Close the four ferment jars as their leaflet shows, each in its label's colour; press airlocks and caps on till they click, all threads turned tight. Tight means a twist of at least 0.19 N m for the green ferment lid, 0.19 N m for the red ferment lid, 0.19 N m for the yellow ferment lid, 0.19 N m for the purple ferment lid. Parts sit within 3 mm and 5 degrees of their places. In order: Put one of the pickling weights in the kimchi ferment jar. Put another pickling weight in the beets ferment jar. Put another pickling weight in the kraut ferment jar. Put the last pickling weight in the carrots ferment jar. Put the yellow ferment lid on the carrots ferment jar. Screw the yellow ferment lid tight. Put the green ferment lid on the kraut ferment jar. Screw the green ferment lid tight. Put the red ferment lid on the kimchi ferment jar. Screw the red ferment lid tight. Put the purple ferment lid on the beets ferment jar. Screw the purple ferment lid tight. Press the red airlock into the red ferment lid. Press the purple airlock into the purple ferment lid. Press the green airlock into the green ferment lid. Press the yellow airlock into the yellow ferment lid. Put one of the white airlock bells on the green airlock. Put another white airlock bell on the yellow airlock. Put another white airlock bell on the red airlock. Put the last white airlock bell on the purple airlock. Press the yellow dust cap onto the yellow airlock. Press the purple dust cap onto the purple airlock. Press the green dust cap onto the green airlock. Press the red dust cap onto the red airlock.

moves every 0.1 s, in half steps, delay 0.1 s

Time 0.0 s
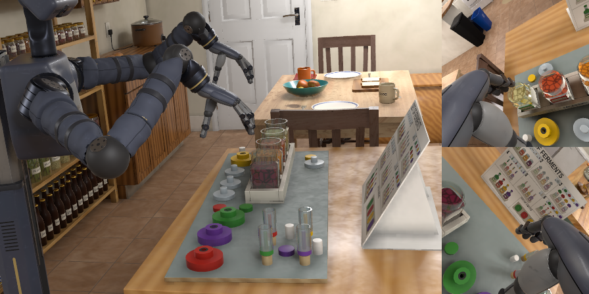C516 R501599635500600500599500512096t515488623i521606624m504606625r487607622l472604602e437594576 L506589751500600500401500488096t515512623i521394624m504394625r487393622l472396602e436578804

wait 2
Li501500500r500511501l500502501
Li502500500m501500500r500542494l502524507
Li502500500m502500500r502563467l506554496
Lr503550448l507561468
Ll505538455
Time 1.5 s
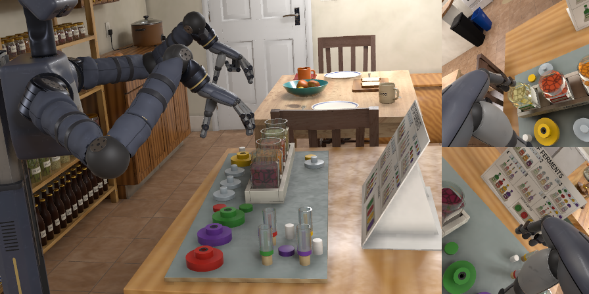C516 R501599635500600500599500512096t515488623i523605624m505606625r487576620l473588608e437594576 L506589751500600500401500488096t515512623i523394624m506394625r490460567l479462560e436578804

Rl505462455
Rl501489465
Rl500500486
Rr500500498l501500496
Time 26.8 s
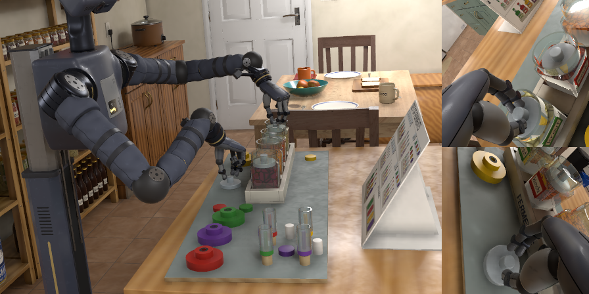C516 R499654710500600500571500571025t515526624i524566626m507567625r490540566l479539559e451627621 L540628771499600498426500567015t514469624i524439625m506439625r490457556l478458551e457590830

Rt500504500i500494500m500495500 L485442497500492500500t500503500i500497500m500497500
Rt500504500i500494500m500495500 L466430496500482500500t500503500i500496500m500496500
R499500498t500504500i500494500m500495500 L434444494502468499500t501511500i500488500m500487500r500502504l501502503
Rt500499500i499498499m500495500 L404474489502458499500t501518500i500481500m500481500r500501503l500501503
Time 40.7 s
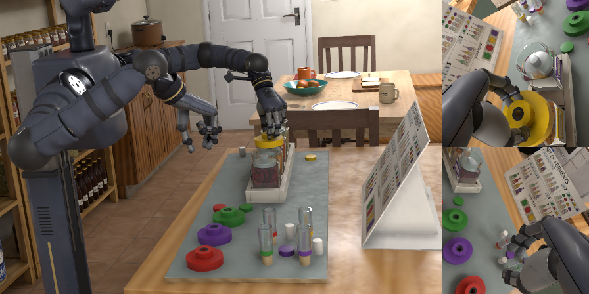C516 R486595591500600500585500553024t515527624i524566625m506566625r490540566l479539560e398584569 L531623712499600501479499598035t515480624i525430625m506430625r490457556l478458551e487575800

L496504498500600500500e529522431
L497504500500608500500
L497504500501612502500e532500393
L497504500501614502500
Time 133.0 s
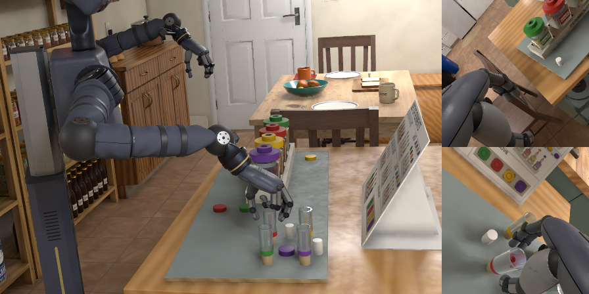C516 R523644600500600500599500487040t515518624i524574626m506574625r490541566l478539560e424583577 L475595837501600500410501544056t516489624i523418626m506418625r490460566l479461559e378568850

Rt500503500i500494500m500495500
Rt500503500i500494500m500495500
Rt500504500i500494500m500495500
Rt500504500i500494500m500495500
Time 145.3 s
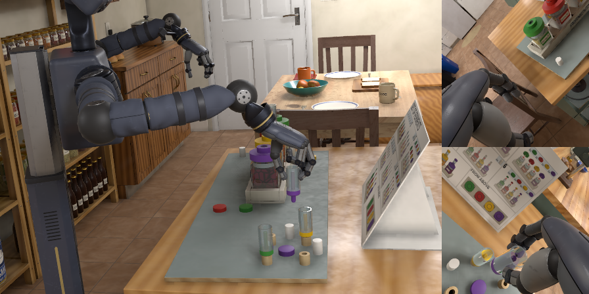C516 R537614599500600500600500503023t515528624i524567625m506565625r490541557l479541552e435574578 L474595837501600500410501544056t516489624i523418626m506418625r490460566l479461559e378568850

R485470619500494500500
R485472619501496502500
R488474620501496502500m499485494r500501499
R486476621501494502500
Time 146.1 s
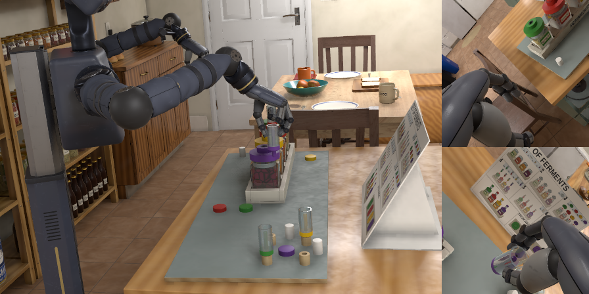C516 R530602651501600500600499510023t515528624i524567625m506565625r490542556l478541551e455567586 L475595837501600500410500544056t516489624i523418626m506418625r490460566l479461559e378569850

R486482621501496502500
R486486618501496502500
R487500602501496502500
R489514583
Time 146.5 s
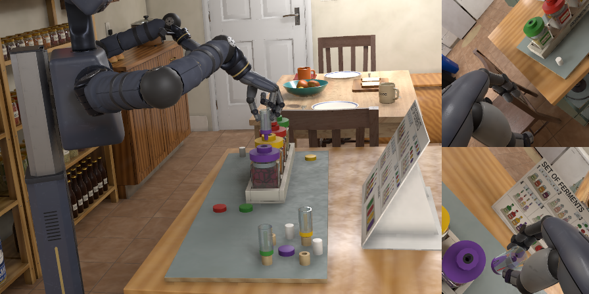C516 R527600676500600500599500512023t515528624i524567625m506565625r490542556l478541551e471560597 L475595837501600500410501544056t516489624i523418626m506418625r490460566l479461559e378569850

R493522549
R496524518
R500514503
R499506498
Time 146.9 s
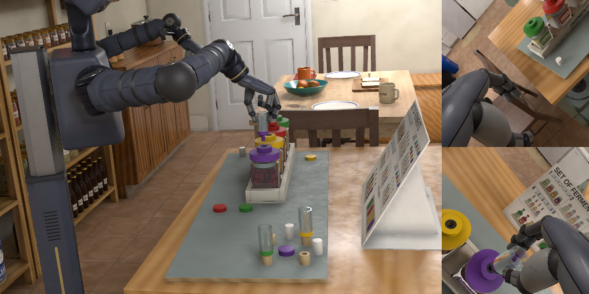C516 R526604682500600500599500513023t515528624i524567625m506565625r490542556l478541551e476560601 L475595837501600500410501544056t516489624i523418626m506418625r490460566l479461559e378569850

hold
hold
R500504500503500498500
R500510497505500496500
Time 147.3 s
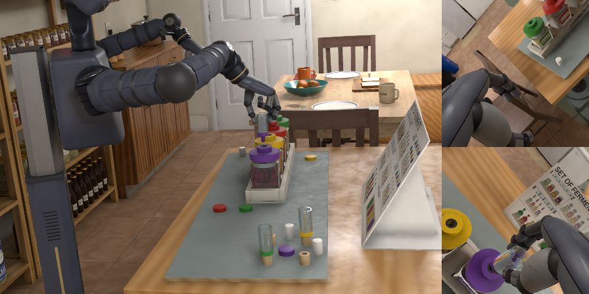C516 R526605682500600501599499513023t515528624i524567625m506565625r490542556l478541551e476561601 L475595837501600500410501544056t516489624i523418626m506418625r490460566l479461559e378569850

R499518496
R499526498
R500532500
R500536500e501506502
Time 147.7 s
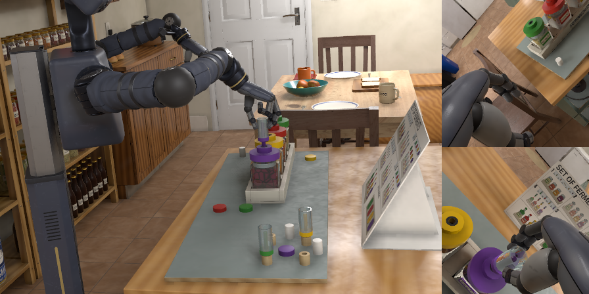C516 R526610682501600502599498513023t515528624i524567625m506565625r490542556l478541551e475563600 L475595837501600500410501544056t516489624i523418626m506418625r490460566l479461559e378569850

R500538500
R500534500
R499534498
R499530498
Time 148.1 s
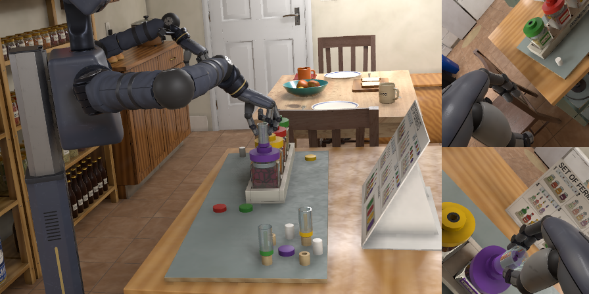C516 R526613682503600503599496513022t515528624i524566625m506565624r490542556l478541551e475564600 L474595837501600500410501544056t516489624i523418626m506418625r490460566l479461559e378569850

R500516500t504532487i498485495m500486494r500501499
R500500500
R500500500
R500500500500500500500
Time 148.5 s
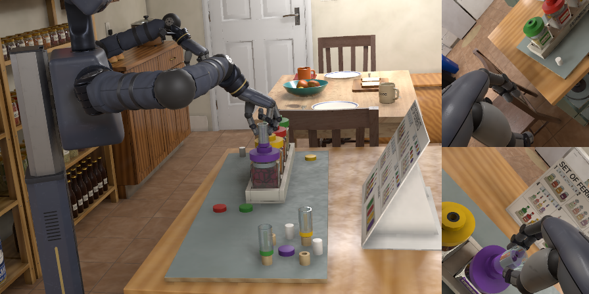C516 R526613682502600502599498513023t515528624i524566625m506565624r490543556l478541551e475563600 L475595837501600500410501544056t516489624i523418626m506418625r490460566l479461559e378569850

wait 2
Rt503525491i498488497m500489496
R500498500t501509498i499496499m500496499
Rt500499500i500501500m500501500
R500498500t500498500i500502500m500502500
R498486501t500497500i500503500m500503500
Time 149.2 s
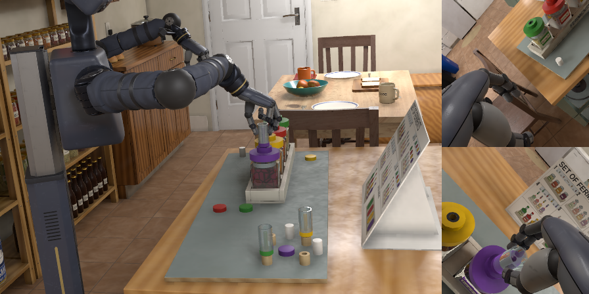C516 R526612682502600502599498513026t515526624i525568625m506567625r490543556l478541551e475563600 L475595837501600500410501544056t516489624i523418626m506418625r490460566l479461559e378569850

R500468500t500497500i500504500m500504500
R499440496t500488500i500511500m500512500r500498504l500500503
R498420488i499508500m500510500l500499503e488472494
R496426460t500493500r500498507l501498506e469480476
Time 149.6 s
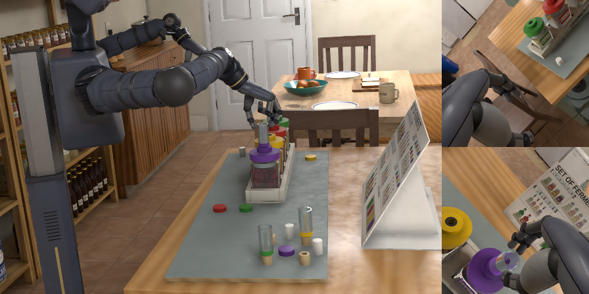C516 R526603681502600503599498513042t515519624i525577625m506576625r490542558l478541553e474560599 L475595837501600500410501544056t516489624i523418626m506418625r490460566l479461559e378569850

R494446425
R492478397l500500503
R491506382498500501500r500500502l500500502
R493524378r500500502l500500502
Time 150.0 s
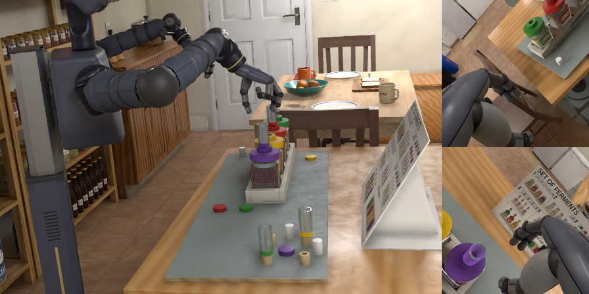C516 R525594664502600502599498513050t515514624i524579625m506579625r490540563l479540558e459564588 L474595837501600500410501544056t516489624i523418626m506418625r490460566l479461559e378569850

R492536381r500500502
R492542384
R492544384498500501500
R492544384e417534482
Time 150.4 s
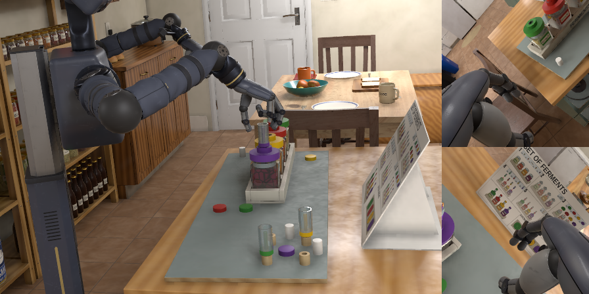C516 R523602638501600502599499513050t515514624i524579625m506579625r490540565l479539559e439573579 L474595837501600500410501544056t516489624i523418626m506418625r490460566l479461559e378569850

R492544384e424536488
R490544385
R490546385497500500500
R492546384
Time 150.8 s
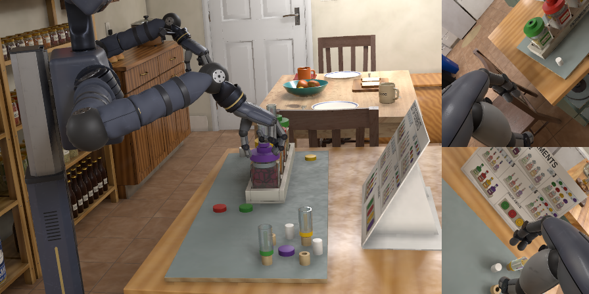C516 R522612613501600502599499513050t515514624i524579625m506579625r490540566l479539559e424579577 L475595837501600500410501544056t516489624i523418626m506418625r490460566l479461559e378569850

R493546385
R493550388e473514501
R491556392498500501500e478516502
R493558411
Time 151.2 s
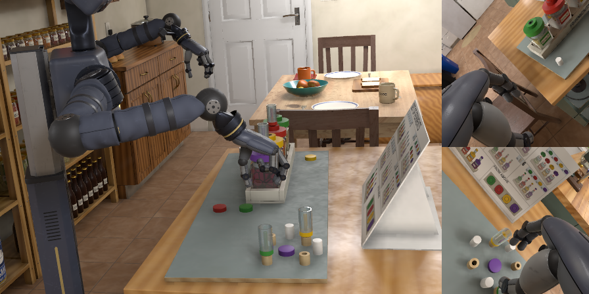C516 R520623588500600501599500513050t515514624i524579625m506579625r490540566l479539559e417582577 L474595837501600500410501544056t516489624i523418626m506418625r490460566l479461559e378569850

R495556433
R497546461
R500530484
R500514497
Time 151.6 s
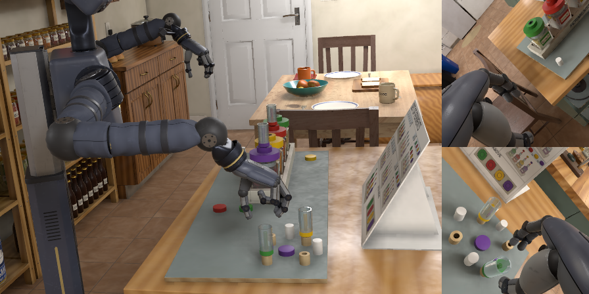C516 R520634576500600500599500513050t515514624i524579625m506579625r490540566l479539559e417582577 L475595837501600500410501544056t516489624i523418626m506418625r490460566l479461559e378569850

hold
hold
hold
R500524503t500505500i500495500m500496500
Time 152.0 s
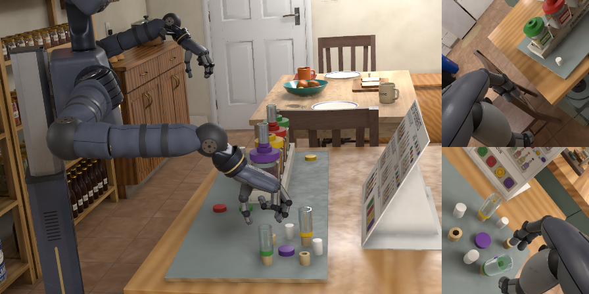C516 R520635575500600500599500513050t515514624i524579625m506579625r490540566l479539559e417582577 L474595837501600500410501544056t516489624i523418626m506418625r490460566l479461559e378569850

R500546503
R500546500t500505500m500496500
R502534499t500504500i500496500m500496500
R500520500t500504500i500496500m500496500
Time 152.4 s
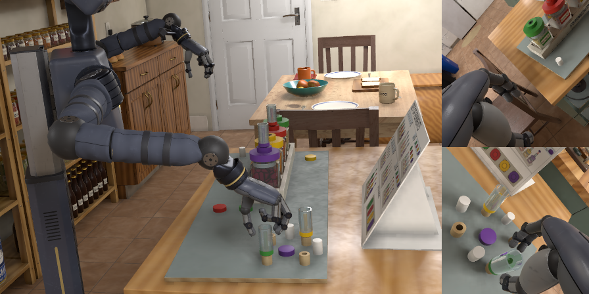C516 R520643576500600500599500513039t515520624i524573625m506574625r490540566l479539559e418582577 L475595837501600500410501544056t516489624i523418626m506418625r490460566l479461559e378569850

R498508501t500504500i500496500m500496500e498510501
R500502500t500504500i500496500m500496500e498510501
Rt500504500i500496500m500496500e500500500
Rt500504500i500496500m500496500
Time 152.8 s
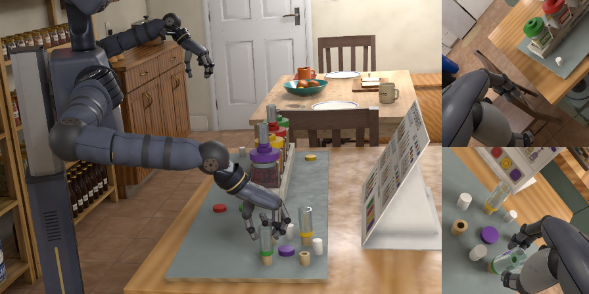C516 R520645576500600500599500513029t515525624i524568625m506569625r490540566l479539559e418582577 L474595837501600500410501544056t516489624i523418626m506418625r490460566l479461559e378569850

Rt500504500i500496500m500496500
Rt500499500i500501500m500496500
Rt500502500i500499500m500501500
Rt501515496i499494498m500496498r500500499l500500499
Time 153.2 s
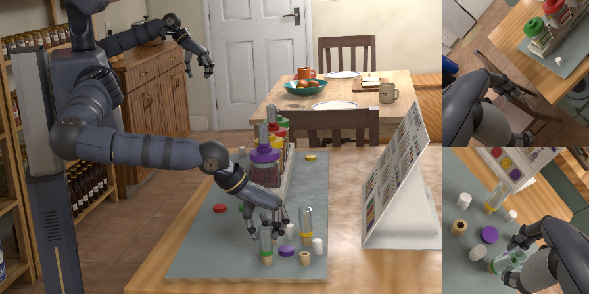C516 R520645576500600500599500513028t515524625i524567625m506566625r490540566l479539559e418582577 L474595837501600500410501544056t516489624i523418626m506418625r490460566l479461559e378569850

R500498500t502525492i498488497m500491496r500500497l500500497
R498486501t502524492i498488497m500489496l501500497
R498466501i498487496m500488496r500500497
R501436504t502523493i498486496r500500497l501501498
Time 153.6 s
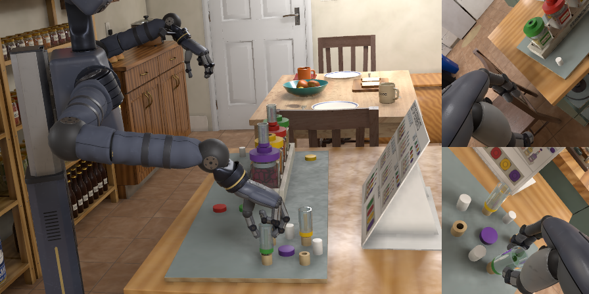C516 R520641576500600500599500513023t515528624i524567625m506566625r490540562l479539557e418582577 L475595837501600500410501544056t516489624i523418626m506418625r490460566l479461559e378569850

R504410515l500500498
R511398537t503525491m499488495r500500497l500500498e510498500
R519398559t503529489i498485495m499487494l500500498e520496499
R529412582t504532488i498483495m499485494r500501497l500501498e537486499
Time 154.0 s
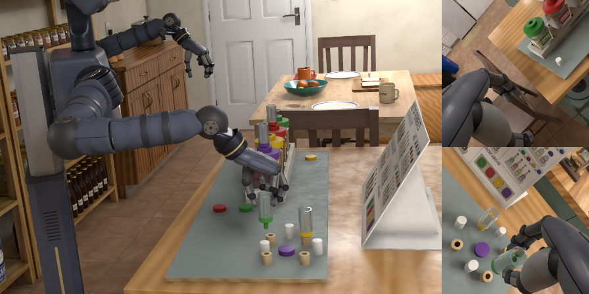C516 R522621583500600500599500513023t515528624i524566625m506566625r491540559l479540554e419581577 L474595837501600500410501544056t516489624i523418626m506418625r490460566l479461559e378569850

R534430598t504532487i498483494l500501498e548482500
R537446608m500485494l500501498
R540458614r499501499
R539470617
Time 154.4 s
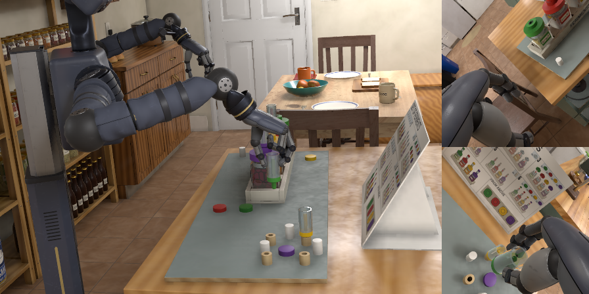C516 R529608606500600500599500513022t515528624i525566625m506566625r490541557l478541552e431576578 L475595837501600500410501544056t516489624i523418626m506418625r490460566l479461559e378569850

R540474619
R539478620r500501499l500501499
R539478620
R537478621
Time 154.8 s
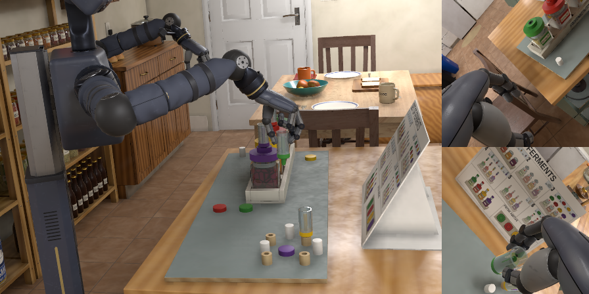C516 R538603632500600500599500513022t515528624i525566625m506566625r490542556l478542551e449570582 L475595837501600500410501544056t516489624i523418626m506418625r490460566l479461559e378569850

R534478621e590462546
R532476620e584456551
R527476621
R521478623
